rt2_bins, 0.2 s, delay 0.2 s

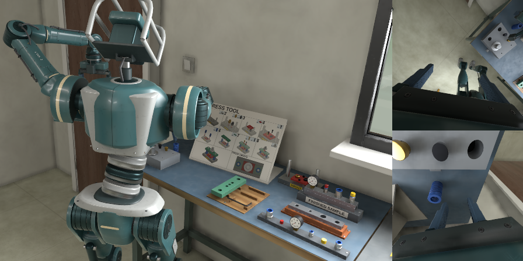R 617 -12 865, 39 -11 -92, 26 96 0, 45. L 365 269 1161, 0 0 -100, 0 -100 0, 110. Base. Camera -1137 -439 1597, 92 16 -36, 18 -98 5

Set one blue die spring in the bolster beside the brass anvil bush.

0 117 115 128 128 128 128 151 128 128 128 128 128 128 0 128 128 128
